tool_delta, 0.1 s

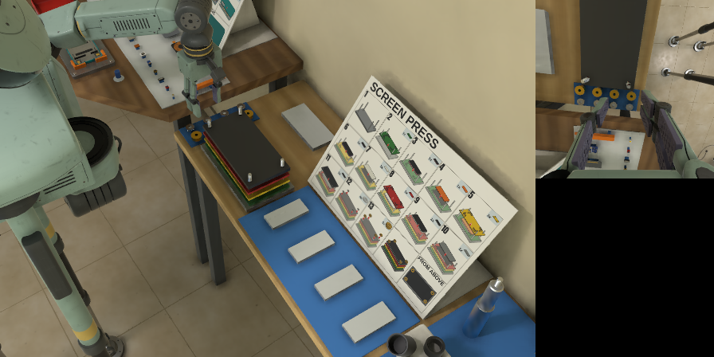R -153 955 1030, 1 100 0, -80 0 -61, 51. Camera 1099, -1 77 64, 100 1 0

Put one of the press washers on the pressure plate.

R459510539499499496481
